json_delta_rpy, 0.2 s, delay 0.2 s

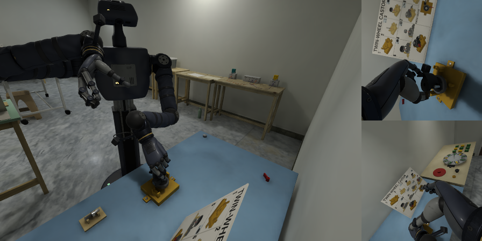R 562 -87 415, 56 58 -60, 65 -75 -11, 96, tips 15 -12 123, 21 106 124, 4 106 125, -13 107 122, -28 104 102. L 597 46 96, 3 44 -90, -100 8 1, 30, tips 15 -16 124, 15 -77 125, 7 -45 63, -10 -43 56, -22 -42 51. Base. Camera 1045 -106 549, -81 40 -44, 42 91 5

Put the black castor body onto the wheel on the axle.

{"left": {"position": {"x": 0.1, "y": 0.0, "z": -2.2}, "grip": 0.16}}
